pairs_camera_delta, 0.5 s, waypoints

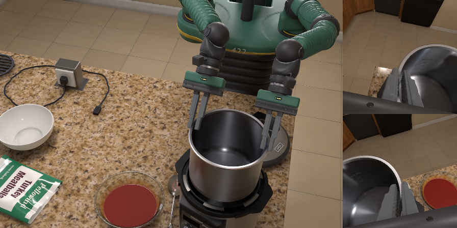R 64 31 1283, -24 97 1, -94 -24 23, 9. L 258 86 1232, -24 97 0, -95 -23 22, 9. Base. Camera 1333, 0 -71 -70

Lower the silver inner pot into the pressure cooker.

R: position x=-3 y=+78 z=+85 rotation rx=-0.5 ry=+0.7 rz=+0.7 grip=-9 | L: position x=-2 y=+75 z=+87 rotation rx=+0.3 ry=+1.1 rz=+1.0 grip=-8 | base forward=+0 left=+0 turn_left=+0.0
